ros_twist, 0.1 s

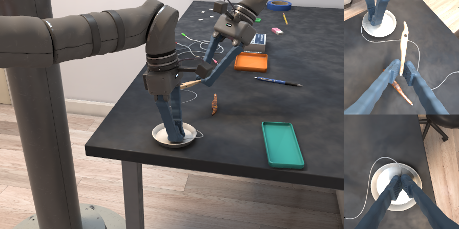R 525 -110 17, 17 3 -99, 16 -99 0, 0. L 517 63 82, -30 -53 -79, -87 49 0, 6. Camera 870 -792 487, -40 78 -48, 89 46 0

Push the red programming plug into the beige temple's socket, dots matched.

right_twist: {linear: {x: -0.015, y: 0.001, z: 0.020}, angular: {x: 0.00, y: -0.11, z: 0.00}}
right_gripper: {position: 0.000}
left_twist: {linear: {x: 0.000, y: 0.000, z: 0.000}, angular: {x: 0.00, y: 0.00, z: 0.00}}
left_gripper: {position: 0.000}
